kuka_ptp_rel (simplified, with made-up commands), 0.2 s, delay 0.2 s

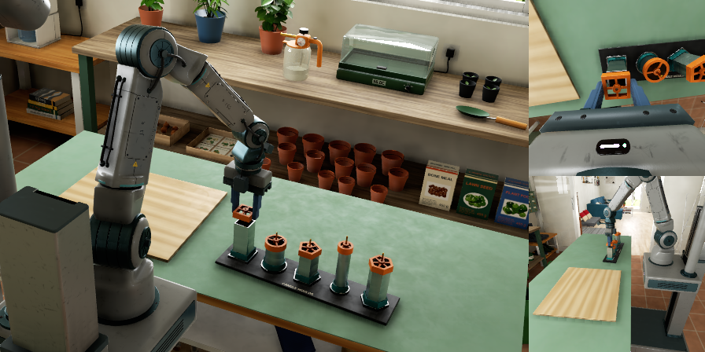R joints -13 18 -36 124 16 43 -30, 432 -120 148, 0 1 -100, -6 -100 -1, 46. Torso joints 523. Base. Camera -868 -679 1047, 81 32 -49, 40 -91 6

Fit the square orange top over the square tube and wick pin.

PTP_REL {A1 0.34, A2 0.47, A3 0.32, A4 0.22, A5 0.48, A6 -0.61, A7 -0.43}
GRIP(36.2)
